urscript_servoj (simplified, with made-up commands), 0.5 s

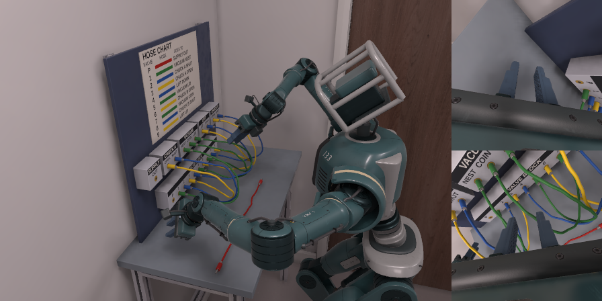R joints 134 26 -103 116 -95 79 -63, 458 -55 1070, 69 0 -73, -33 -89 -31, 31. L joints 115 64 -124 111 -118 39 -88, 565 278 900, 71 -18 -69, 27 -83 49, 26. Torso joints 283. Base. Camera 69 1068 1618, 32 -84 -44, -94 -33 -5
right: servoj([2.3354, 0.4577, -1.7921, 2.0270, -1.6617, 1.3730, -1.0921])
right: rq_move(184)
left: servoj([2.0105, 1.1144, -2.1587, 1.9361, -2.0583, 0.6737, -1.5435])
left: rq_move(196)
set_torso([0.283])
set_base([0.000, 0.000, 0.0000])

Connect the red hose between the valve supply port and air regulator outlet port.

right: servoj([2.3700, 0.3841, -1.8706, 2.2731, -1.5149, 1.6016, -0.6166])
left: servoj([2.0189, 1.1520, -2.1217, 2.1556, -2.2119, 1.1756, -1.1905])
